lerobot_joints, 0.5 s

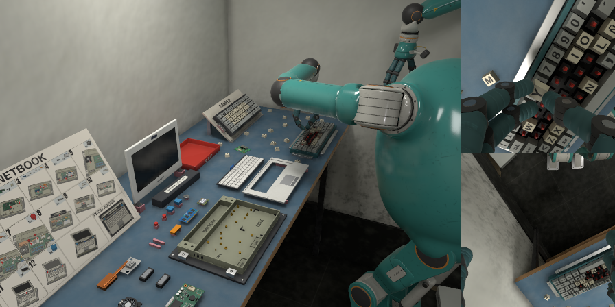R joints 18 141 22 134 -40 68 140, 290 -231 263, 0 0 -100, 0 100 0, 126, tips 0 -75 146, 12 74 147, -12 74 147. L joints 97 27 -68 73 -99 91 -61, 533 -11 69, 0 1 -100, -60 -80 -1, 5, tips 0 13 146, 12 -12 148, -12 -7 146. Torso joints 440. Base. Camera -483 1072 710, 72 -51 -46, -58 -81 -2
{"right_j1.pos": 18.2, "right_j2.pos": 141.1, "right_j3.pos": 22.2, "right_j4.pos": 134.1, "right_j5.pos": -40.1, "right_j6.pos": 68.3, "right_j7.pos": 140.0, "right_grip.pos": 100, "right_thumb_x.pos": 0.0, "right_thumb_y.pos": -74.9, "right_thumb_z.pos": 145.6, "right_index_x.pos": 11.5, "right_index_y.pos": 73.6, "right_index_z.pos": 146.7, "right_middle_x.pos": -11.5, "right_middle_y.pos": 73.6, "right_middle_z.pos": 146.7, "left_j1.pos": 97.3, "left_j2.pos": 26.8, "left_j3.pos": -68.3, "left_j4.pos": 73.3, "left_j5.pos": -99.4, "left_j6.pos": 91.5, "left_j7.pos": -61.2, "left_grip.pos": 4, "left_thumb_x.pos": 0.0, "left_thumb_y.pos": 12.7, "left_thumb_z.pos": 145.6, "left_index_x.pos": 11.5, "left_index_y.pos": -12.5, "left_index_z.pos": 147.6, "left_middle_x.pos": -11.5, "left_middle_y.pos": -6.9, "left_middle_z.pos": 146.1, "t1.pos": 440.0, "forward.pos": 0.0, "left.pos": 0.0, "turn_left.pos": 0.0}

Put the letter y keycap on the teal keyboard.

{"right_j1.pos": 18.2, "right_j2.pos": 141.0, "right_j3.pos": 22.1, "right_j4.pos": 134.1, "right_j5.pos": -40.2, "right_j6.pos": 68.3, "right_j7.pos": 140.0, "right_grip.pos": 100, "right_thumb_x.pos": 0.0, "right_thumb_y.pos": -74.9, "right_thumb_z.pos": 145.6, "right_index_x.pos": 11.5, "right_index_y.pos": 73.6, "right_index_z.pos": 146.8, "right_middle_x.pos": -11.5, "right_middle_y.pos": 73.6, "right_middle_z.pos": 146.8, "left_j1.pos": 96.7, "left_j2.pos": 24.3, "left_j3.pos": -69.1, "left_j4.pos": 73.6, "left_j5.pos": -100.4, "left_j6.pos": 90.5, "left_j7.pos": -57.1, "left_grip.pos": 0, "left_thumb_x.pos": 0.0, "left_thumb_y.pos": 10.1, "left_thumb_z.pos": 144.9, "left_index_x.pos": 11.5, "left_index_y.pos": -8.1, "left_index_z.pos": 146.4, "left_middle_x.pos": -11.5, "left_middle_y.pos": -7.4, "left_middle_z.pos": 146.0, "t1.pos": 440.0, "forward.pos": 0.1, "left.pos": -0.2, "turn_left.pos": 0.0}
